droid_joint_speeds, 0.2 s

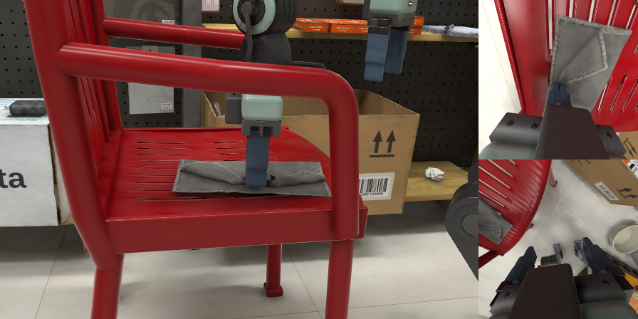R joints -51 44 -31 94 -5 43 29, 362 32 542, 0 0 -100, 0 -100 0, 94. L joints 12 46 -4 77 -20 39 34, 434 313 416, 0 0 -100, 59 -81 0, 2. Torso joints 36. Camera 123 821 660, 52 -78 -35, -82 -57 4

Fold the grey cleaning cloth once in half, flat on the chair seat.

[0.00, 0.00, 0.00, 0.00, 0.00, 0.00, 0.00, 0.00, 0.00, 0.00, 0.00, 0.00, 0.00, 0.00, 0.00, 0.68, 0.000]
